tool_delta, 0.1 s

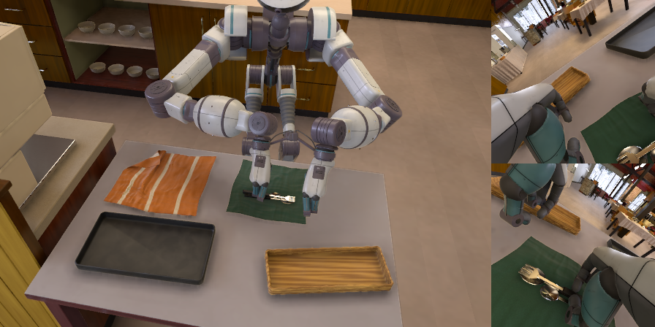R 71 984 917, 2 100 0, -20 0 -98, 0, tips 24 43 133, 27 71 136, 9 56 78. L 218 929 820, 1 100 4, 21 -4 98, 20, tips 24 -30 133, 25 -87 135, 8 -54 93. Base. Camera 997, 1 67 74, 100 -2 0

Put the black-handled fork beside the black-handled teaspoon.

R500500503500500500499t502511495i502490495m500500500 L500500500500500500501t500500500i500500500m500500500 B500500500
